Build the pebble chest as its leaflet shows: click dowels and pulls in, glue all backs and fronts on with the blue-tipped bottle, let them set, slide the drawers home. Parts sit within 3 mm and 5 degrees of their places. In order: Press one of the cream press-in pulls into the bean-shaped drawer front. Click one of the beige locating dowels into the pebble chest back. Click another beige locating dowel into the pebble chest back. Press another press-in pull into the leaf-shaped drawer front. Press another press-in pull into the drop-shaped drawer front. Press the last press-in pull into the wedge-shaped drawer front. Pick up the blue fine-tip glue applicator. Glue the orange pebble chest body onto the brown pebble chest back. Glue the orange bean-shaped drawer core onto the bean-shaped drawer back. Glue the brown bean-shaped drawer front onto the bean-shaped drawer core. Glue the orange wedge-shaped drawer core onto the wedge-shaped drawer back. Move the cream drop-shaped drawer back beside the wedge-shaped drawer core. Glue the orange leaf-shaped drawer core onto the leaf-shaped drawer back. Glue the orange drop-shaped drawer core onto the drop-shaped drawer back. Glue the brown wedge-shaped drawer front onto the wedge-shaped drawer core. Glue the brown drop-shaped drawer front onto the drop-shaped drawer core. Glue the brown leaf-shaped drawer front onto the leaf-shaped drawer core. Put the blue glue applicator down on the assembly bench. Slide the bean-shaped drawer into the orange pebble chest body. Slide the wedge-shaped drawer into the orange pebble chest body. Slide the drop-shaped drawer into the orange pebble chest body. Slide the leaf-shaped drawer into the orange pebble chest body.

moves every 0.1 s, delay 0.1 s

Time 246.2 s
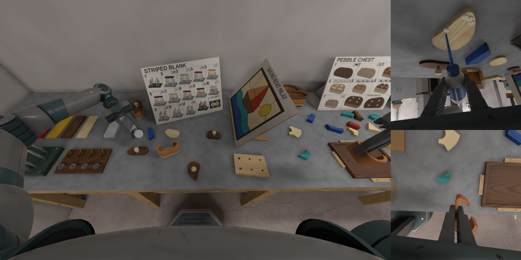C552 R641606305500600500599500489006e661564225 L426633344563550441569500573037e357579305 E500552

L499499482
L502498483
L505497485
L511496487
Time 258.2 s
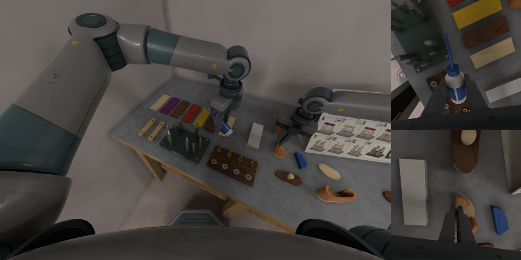C552 R596640334500600499584500445021e652546276 L519609340501600500569500573037e432530341 E500552

R490464510501501500500 L450465508
R480460522500502500500 L457470506
R467469539500504500500e473479547 L468478504
R456481554500505500500e460478564 L477485503
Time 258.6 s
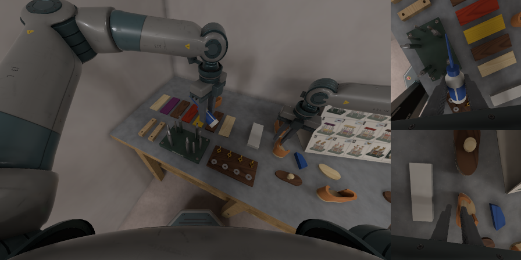C552 R594631337500600500583500445022e652543278 L506600342501600500569500573037e420526339 E500552

R449491563500506499500 L486491502
R446495567500507500504
R445496567501507500500
R444497566501507500500
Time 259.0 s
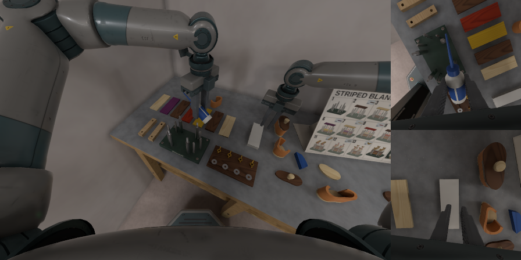C553 R581627355501600499580499440026e639536298 L500596343500600500569500573037e415524337 E500552

R444497567502506500500 L499499498
R444497567501506500500e432503556
R444497568501507500500e429505551
R445497567501507500500e424507548
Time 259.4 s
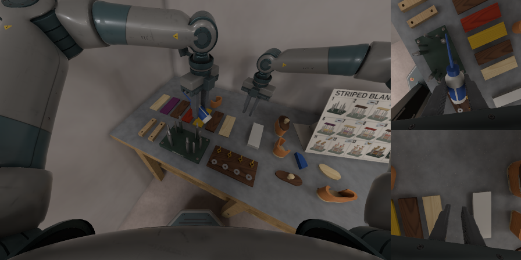C553 R564626377501600499575499434026e620536317 L500596343500600500569500573037e415524337 E500552

R446497566502507500500
R448497564502506500500
R454497556502505500500
R461498547502504500500
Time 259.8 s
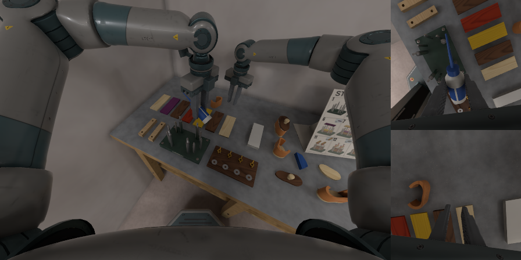C553 R547626398500600499570499428026e596539331 L500596343500600500569500573037e416524337 E500552

R471498535502504500500
R480498525
R489498514
hold
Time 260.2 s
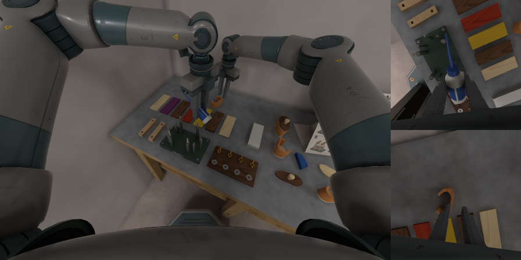C553 R536625412500600499566500425026e576544338 L500596343500600500569500573037e416524337 E500552

R499499502
hold
hold
hold
R500508499500501500500
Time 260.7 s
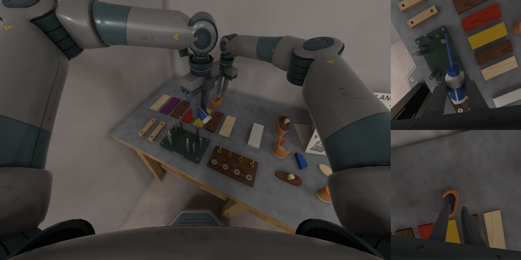C553 R535625414500600500566500425026e575544339 L500596343500600500569500573037e416524337 E500552

R501516499
R501526498
R501530499500501500500
R500531498
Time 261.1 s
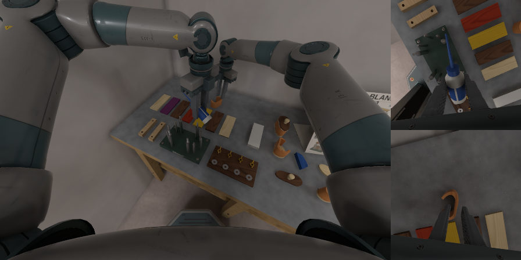C553 R535632414500600500566500425026e575548339 L500596343500600500569500573037e416524337 E500552

R500529499
R500524498
R500518499
R500510499
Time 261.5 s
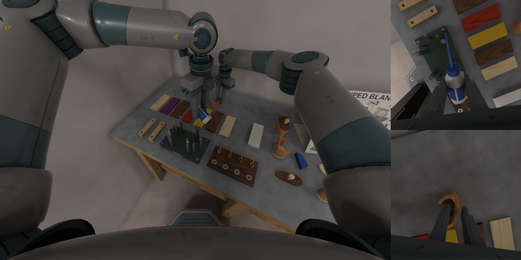C553 R535640414500600500565500424026e574552339 L500596343500600500569500573037e416524337 E500552

R500505498
hold
hold
hold
R500498499500501500474
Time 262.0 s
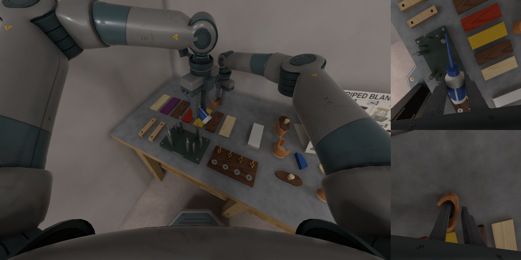C553 R535642414500600500565500424026e574554339 L500596343500600500569500573037e416524337 E500552

hold
hold
R499499498
hold
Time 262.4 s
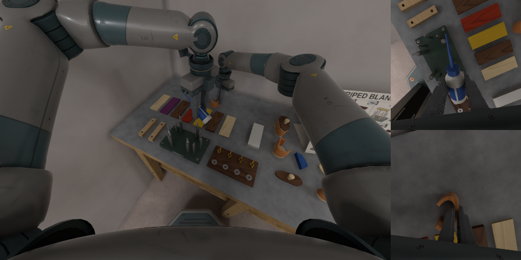C553 R535642414500600500565500424006e573554339 L500596343500600500569500573037e416524337 E500552

hold
hold
hold
hold
R501499498
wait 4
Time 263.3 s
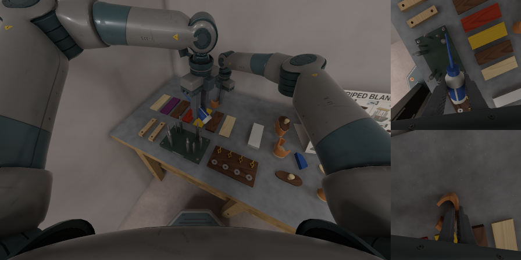C553 R536642414500600500565500424006e574554339 L500596343500600500569500573037e416524337 E500552

R499488498 L499499487
R499476497500498499500 L499499473
R495458492500493499500 L499498459
R490447483500486500500 L498498452
R482441471500475500500 L498498456
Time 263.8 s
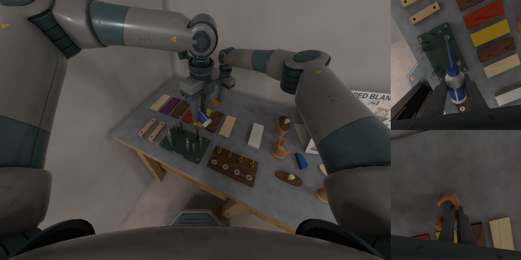C553 R535637413501600500566500425006e575550339 L500596337500600500569500573037e415523336 E500552

R476442460500464500500 L498499466
R472445453500457500500 L499499479
R469448450499454500500
R469450449499454500500e508468492
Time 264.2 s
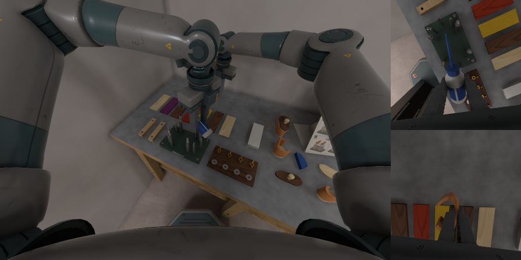C553 R529619404501600501587500450006e581538337 L499596326500600500569500573037e416521336 E500552

R469452451498455500500e504471492 L500499498
R473456456499460500500e500474494
R477463462499466500500
R483472471499474500500
